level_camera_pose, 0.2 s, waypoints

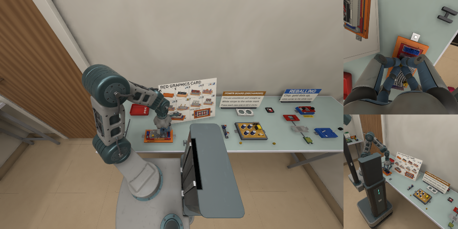R -57 686 405, 0 100 0, -45 0 -89, 10, tips 0 -14 156, 14 0 156, 0 15 156, -14 0 156. Base. Head -90 52. Camera 747, 0 79 62, 100 0 0
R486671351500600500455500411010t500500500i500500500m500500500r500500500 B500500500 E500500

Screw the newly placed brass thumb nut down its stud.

R486671351500600500451500413000t500502499i496499498m500495498r505499498
